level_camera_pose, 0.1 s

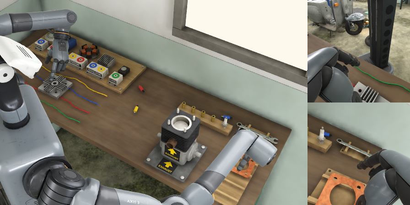R 361 1148 853, -20 97 13, 61 2 79, 70, tips 17 -13 122, 29 104 124, 6 44 74, -13 40 66. L -408 1110 1259, -44 89 -15, -41 -5 91, 71, tips 17 13 122, 29 -105 124, 6 -44 75, -13 -40 67. Base. Camera 1219, 1 72 70, 100 -2 0
R590787463480597513561502579070t500500500i500500500m500500500r500500500 L398777565456589485459495591071t500500500i500500500m500500500r500500500 B500500500

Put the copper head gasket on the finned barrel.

R590790464480597513561502579071t500500501i500502500 L398777565456589485459495591063t500491502i500503501r500500501
